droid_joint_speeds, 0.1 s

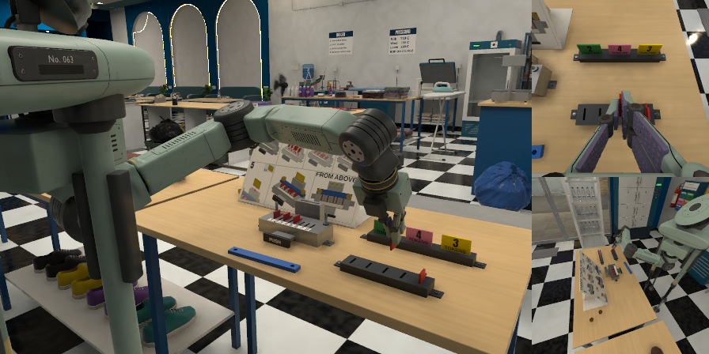R joints 35 110 87 97 102 100 -105, 383 -566 108, 51 -24 -83, -42 -91 0, 3. Torso joints 574. Base. Camera -380 -508 415, 94 24 -26, 24 -97 -3

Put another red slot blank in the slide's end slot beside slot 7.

[-0.71, 0.02, -0.20, 0.56, -0.05, -0.08, 0.08, 1.00, 0.000, 0.000, 0.000, 0.00]
